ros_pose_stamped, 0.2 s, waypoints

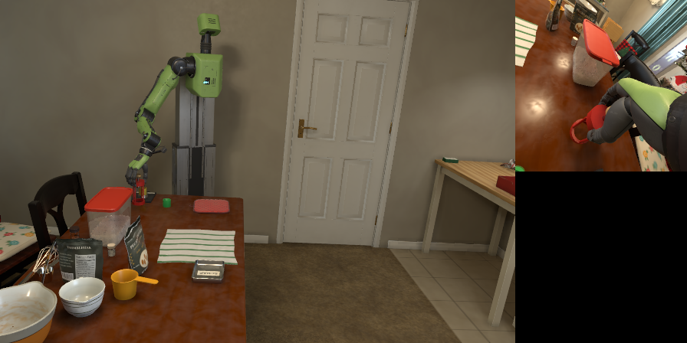R 413 -470 145, -3 -1 -100, 54 -84 -1, 51, tips 18 12 125, 21 77 125, 4 79 125, -12 75 122. Base. Camera 2306 -873 773, -84 47 -28, 47 88 6
pose: {position: {x: 0.4130, y: -0.4697, z: 0.1453}, orientation: {x: 0.960, y: 0.280, z: -0.016, w: 0.002}}
gripper: {position: 0.0507}
thumb: {thumb_x: 0.0183, thumb_y: 0.0124, thumb_z: 0.1247}
index: {index_x: 0.0206, index_y: 0.0771, index_z: 0.1251}
middle: {middle_x: 0.0035, middle_y: 0.0791, middle_z: 0.1251}
ring: {ring_x: -0.0122, ring_y: 0.0746, ring_z: 0.1220}
base: {forward: 0.0000, left: 0.0000, turn_left: 0.000}

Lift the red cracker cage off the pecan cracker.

pose: {position: {x: 0.4113, y: -0.4703, z: 0.1127}, orientation: {x: 0.939, y: 0.345, z: -0.010, w: 0.006}}
gripper: {position: 0.0368}
thumb: {thumb_x: 0.0189, thumb_y: 0.0343, thumb_z: 0.1215}
index: {index_x: 0.0207, index_y: 0.0653, index_z: 0.1232}
middle: {middle_x: 0.0043, middle_y: 0.0724, middle_z: 0.1239}
ring: {ring_x: -0.0121, ring_y: 0.0744, ring_z: 0.1220}
